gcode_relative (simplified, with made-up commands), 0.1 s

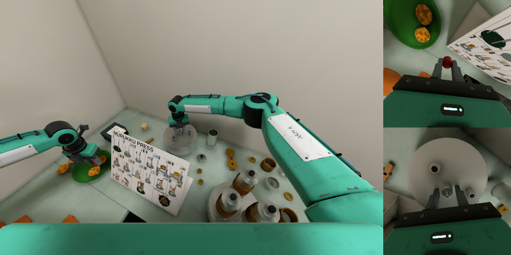R 653 74 125, -1 0 -100, 24 -97 0, 40. L 420 449 176, -1 -1 -100, -3 -100 1, 23. Base. Head 0 47. Camera 135 3 722, 68 0 -73, 0 -100 0

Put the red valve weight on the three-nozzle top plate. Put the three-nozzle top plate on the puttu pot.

T1 G91 G1 X-0.3 Y0.2 Z6.0
T2 G91 G1 X0.3 Y0.0 Z14.3 A0.0 B0.0 C0.0 S0.0
